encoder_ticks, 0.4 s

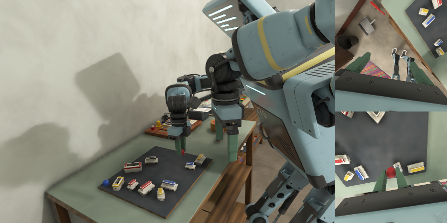R joints 111 20 -92 102 -95 87 -63, 452 -34 105, 0 1 -100, -57 -82 0, 25. L joints 7 133 32 133 126 -68 55, 345 259 267, 0 0 -100, 0 -100 0, 110. Torso joints 420. Base. Camera 488 774 539, 1 -95 -30, -100 2 -9
3307,2272,1006,3207,973,3042,1329,25,2129,3558,2410,3564,3477,1269,2676,110,420,0,0,2048

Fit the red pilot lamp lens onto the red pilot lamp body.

3321,2426,1002,3230,987,3037,1197,0,2133,3557,2412,3563,3479,1266,2676,110,419,0,0,2048
